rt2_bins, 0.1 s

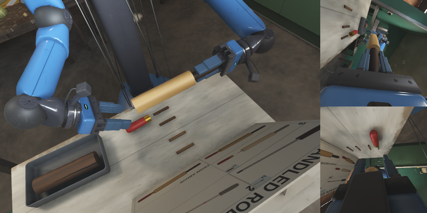R 458 -222 99, 13 73 -67, -99 8 -10, 56. L 492 26 135, -8 -100 -1, 19 -3 98, 26. Base. Camera 779 -218 541, -53 19 -83, 53 84 -14

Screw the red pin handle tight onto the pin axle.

0 126 131 118 127 135 128 106 128 128 128 128 128 128 255 128 128 128
